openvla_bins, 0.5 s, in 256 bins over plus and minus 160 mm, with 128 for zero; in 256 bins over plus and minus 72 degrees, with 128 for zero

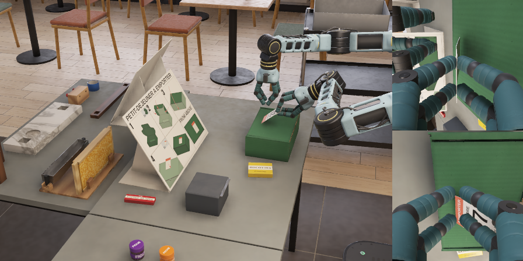R 271 -118 1964, 3 87 48, 95 13 -29, 3, tips 19 -10 131, 19 10 131, -19 10 131, -19 -9 131. L 316 -78 1915, -75 41 52, 58 78 22, 0, tips 18 5 131, 19 -8 130, -19 -8 131, -19 5 131. Base. Camera 1018, -2 -87 -49

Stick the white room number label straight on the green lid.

127 129 127 128 128 128 8 128 128 128 128 128 128 128 128 128 128 128 128 127 135 132 128 128 128 0 128 128 128 128 128 128 128 128 128 128 128 128 128 128 128
